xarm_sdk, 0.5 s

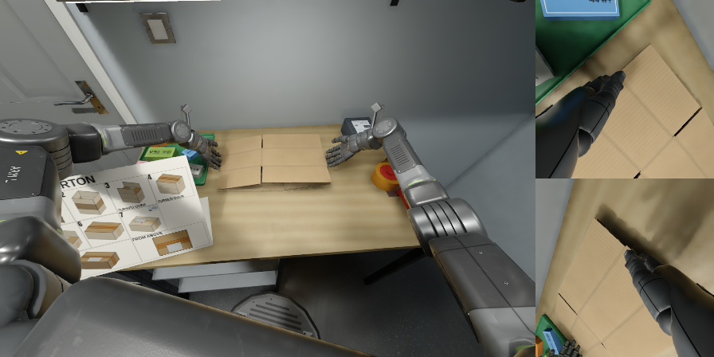R 651 -41 137, -3 98 -22, 43 -18 -89, 30, tips 55 104 74, 27 143 97, 5 154 101, -18 146 96, -40 123 85. L 586 296 97, 40 -84 -37, -22 -47 85, 29, tips 55 -104 74, 27 -143 97, 5 -153 102, -18 -145 97, -40 -123 85. Base. Head 14 52. Camera 66 18 644, 60 15 -79, 24 -97 0
right.set_servo_cartesian([650.5, -40.8, 137.0, -103.7, -24.2, 7.7])
right.set_gripper_position(266)
right.move_thumb(55.1, 103.7, 74.1)
right.move_index(26.9, 143.4, 97.1)
right.move_middle(4.6, 154.2, 101.3)
right.move_ring(-18.1, 146.2, 95.9)
right.move_little(-39.8, 122.7, 85.3)
left.set_servo_cartesian([586.1, 295.6, 96.5, 113.2, -22.0, 16.1])
left.set_gripper_position(259)
left.move_thumb(55.4, -104.1, 73.9)
left.move_index(26.7, -143.4, 97.0)
left.move_middle(5.4, -153.3, 101.7)
left.move_ring(-17.5, -145.3, 97.4)
left.move_little(-39.6, -122.7, 84.9)
base.move(0.0, 0.0, 0.0)
head.move(13.7, 51.7)

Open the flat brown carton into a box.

right.set_servo_cartesian([648.4, -28.0, 198.4, -92.8, -23.1, 3.8])
right.set_gripper_position(261)
right.move_thumb(55.8, 103.5, 74.2)
right.move_index(26.9, 143.3, 97.1)
right.move_middle(3.1, 153.1, 99.5)
right.move_ring(-17.5, 143.4, 98.7)
right.move_little(-40.1, 122.3, 85.3)
left.set_servo_cartesian([585.6, 292.4, 94.9, 112.0, -21.7, 16.2])
left.set_gripper_position(258)
left.move_thumb(55.1, -103.7, 74.1)
left.move_index(26.8, -143.4, 96.9)
left.move_middle(2.3, -152.6, 102.4)
left.move_ring(-17.5, -144.8, 97.0)
left.move_little(-39.6, -122.8, 84.8)
